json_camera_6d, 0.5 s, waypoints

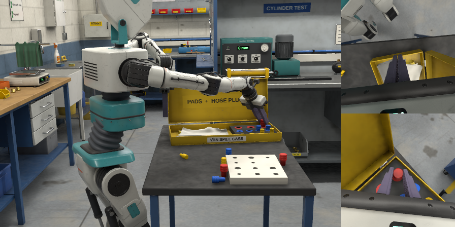R 470 37 2099, 46 70 54, 64 15 -75, 27. L -25 4 2017, 3 98 22, 1 -22 98, 3. Base. Camera 576, -3 -97 -22
{"right": {"position": [0.470, 0.037, 2.099], "rotation": [0.612, -0.693, 0.380, 0.640, 0.152, -0.753], "gripper": 0.027}, "left": {"position": [-0.025, 0.004, 2.017], "rotation": [-1.000, 0.025, 0.011, 0.005, -0.220, 0.976], "gripper": 0.003}, "base": [0.000, 0.000, 0.000]}

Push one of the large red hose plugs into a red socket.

{"right": {"position": [0.471, 0.055, 2.104], "rotation": [0.616, -0.689, 0.381, 0.638, 0.153, -0.755], "gripper": 0.000}, "left": {"position": [-0.024, 0.005, 2.017], "rotation": [-1.000, 0.025, 0.011, 0.005, -0.220, 0.976], "gripper": 0.007}, "base": [0.001, 0.000, 0.000]}
